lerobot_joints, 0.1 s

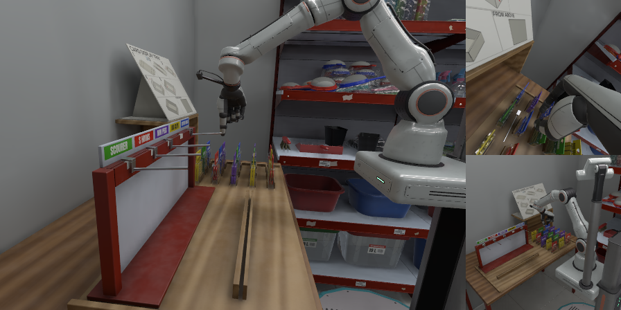R joints 9 31 90 -62 67 88, 679 -223 202, 6 0 -100, 1 -100 0, 7, tips 21 46 177, 22 87 178, 9 62 106, -14 57 94, -30 55 85. Torso joints 588. Base. Camera 540 823 356, 9 -97 -24, -99 -10 4
{"j1.pos": 8.8, "j2.pos": 30.8, "j3.pos": 90.5, "j4.pos": -62.4, "j5.pos": 67.1, "j6.pos": 87.7, "grip.pos": 5, "thumb_x.pos": 21.3, "thumb_y.pos": 46.3, "thumb_z.pos": 176.5, "index_x.pos": 22.2, "index_y.pos": 86.7, "index_z.pos": 178.2, "middle_x.pos": 9.1, "middle_y.pos": 62.3, "middle_z.pos": 105.8, "ring_x.pos": -14.2, "ring_y.pos": 57.1, "ring_z.pos": 93.9, "little_x.pos": -30.3, "little_y.pos": 55.2, "little_z.pos": 84.7, "t1.pos": 587.7, "forward.pos": 0.0, "left.pos": 0.0, "turn_left.pos": 0.0}

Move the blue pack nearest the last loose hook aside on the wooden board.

{"j1.pos": 9.0, "j2.pos": 31.4, "j3.pos": 90.3, "j4.pos": -62.4, "j5.pos": 66.6, "j6.pos": 88.1, "grip.pos": 22, "thumb_x.pos": 21.3, "thumb_y.pos": 28.3, "thumb_z.pos": 176.5, "index_x.pos": 21.2, "index_y.pos": 104.7, "index_z.pos": 178.2, "middle_x.pos": 9.1, "middle_y.pos": 62.2, "middle_z.pos": 105.8, "ring_x.pos": -14.3, "ring_y.pos": 57.1, "ring_z.pos": 94.0, "little_x.pos": -29.6, "little_y.pos": 55.3, "little_z.pos": 84.5, "t1.pos": 587.7, "forward.pos": 0.0, "left.pos": 0.0, "turn_left.pos": 0.0}
